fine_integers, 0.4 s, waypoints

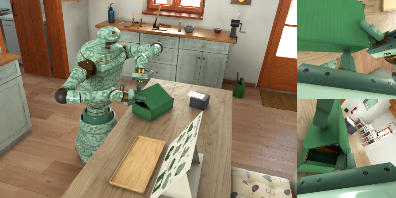R 557 -185 124, 60 74 -30, 52 -7 85, 6. L 485 -128 139, 16 -38 -91, -25 -91 33, 0. Base. Camera 1263 -1426 893, -42 78 -47, 87 49 4
55668,-18456,12447,13199,20470,17716,582,48471,-12811,13908,27439,-3020,2917,0,0,0,0

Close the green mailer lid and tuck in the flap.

54984,-18149,11700,12016,20040,17980,0,49291,-12906,11884,27469,-2972,2995,0,-10,13,1
